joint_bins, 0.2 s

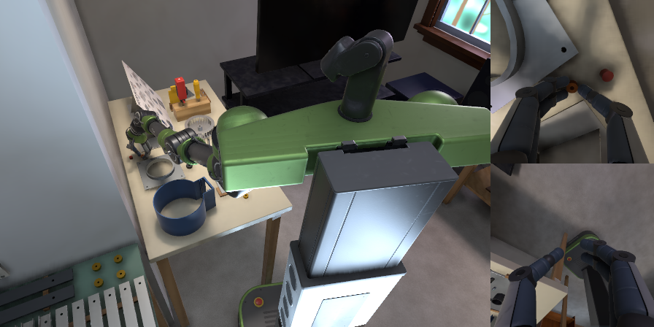R joints 3 5 125 34 -103 138, 481 -178 895, 0 0 -100, -56 -83 0, 24, tips 0 -21 146, 12 20 147, -12 20 147. L joints 29 57 25 -29 -52 -131, 694 615 817, 0 0 -100, 40 91 0, 13, tips 0 17 145, 12 -13 147, -12 -13 147. Torso joints 553. Base. Camera -462 300 1867, 70 -11 -71, -14 -99 1

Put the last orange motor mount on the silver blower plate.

128 128 128 128 128 128 49 128 128 128 128 128 128 128 128 128 128 128 128 128 128 128 0 128 126 128 128 130 128 128 130 128 128 128 128 128
